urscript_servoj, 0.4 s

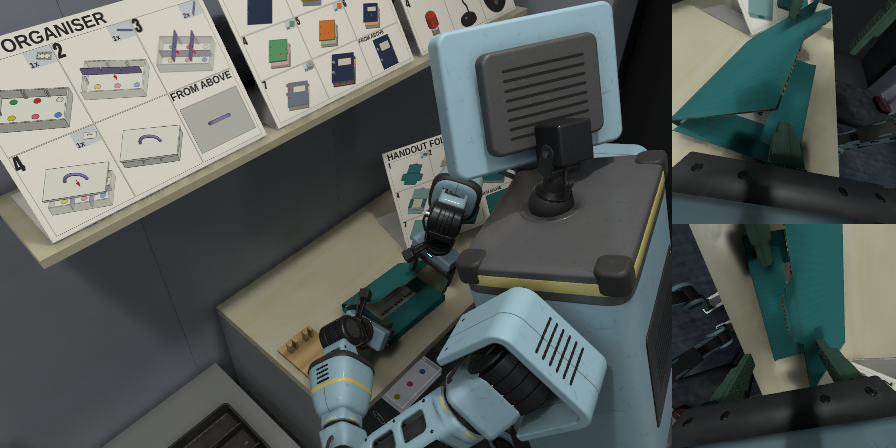R joints 98 35 -93 135 66 -94 24, 338 -119 114, 17 -4 -98, 95 -24 18, 85. L joints 55 35 -60 106 85 -55 -52, 385 7 38, -10 -79 -60, -99 13 0, 0. Torso joints 455. Base. Camera -24 754 1063, 45 -63 -63, -84 -54 -6
servoj([1.7090, 0.6097, -1.6285, 2.3568, 1.1457, -1.6389, 0.4194]) # right
rq_move(57) # right
servoj([0.9596, 0.6023, -1.0438, 1.8481, 1.4863, -0.9685, -0.9001]) # left
rq_move(255) # left
set_torso([0.455])
set_base([0.000, 0.000, 0.0000])

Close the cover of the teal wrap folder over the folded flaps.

servoj([1.6457, 0.6509, -1.5856, 2.2150, 1.3370, -1.5335, 0.2411]) # right
servoj([0.9600, 0.5997, -1.0518, 1.8406, 1.4749, -0.9732, -0.8952]) # left
rq_move(253) # left
set_base([0.000, 0.000, 0.0001])
